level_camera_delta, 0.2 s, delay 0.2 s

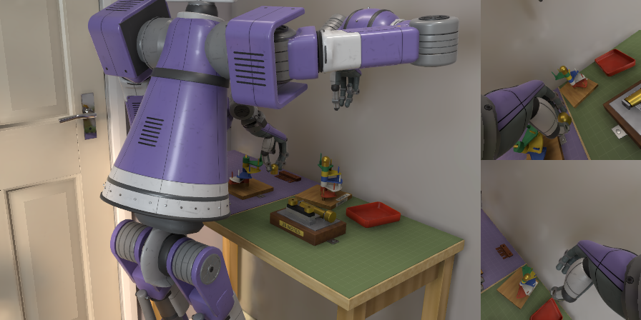R 275 313 1432, 0 100 0, 55 0 83, 35, tips 15 22 124, 24 72 125, 7 72 125, -10 40 66. L 100 502 1454, 1 100 0, -79 0 -61, 17, tips 16 -30 124, 24 -63 125, 6 -60 125, -10 -41 58. Base. Camera 1420, 0 32 95, 100 -1 0

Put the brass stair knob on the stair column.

R500500500500500500499t500500500i500500500m500501500r500500500 L448456575500453501485t500489497i499505498m500506498r500499499 B500500500
